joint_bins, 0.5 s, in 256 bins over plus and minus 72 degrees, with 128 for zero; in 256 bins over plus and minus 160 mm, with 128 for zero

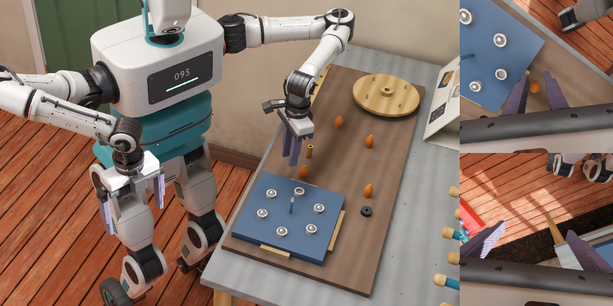R joints -22 128 29 125 120 -72 47, 350 -280 180, 0 0 -100, 0 100 0, 128. L joints 100 59 -98 127 -85 87 -38, 359 223 103, 0 -1 -100, -96 28 0, 32. Torso joints 361. Base. Camera 1240 -733 1312, -56 47 -68, 61 79 4

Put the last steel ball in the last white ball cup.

128 128 128 128 128 128 128 255 127 175 130 142 124 135 96 64 128 128 128 128
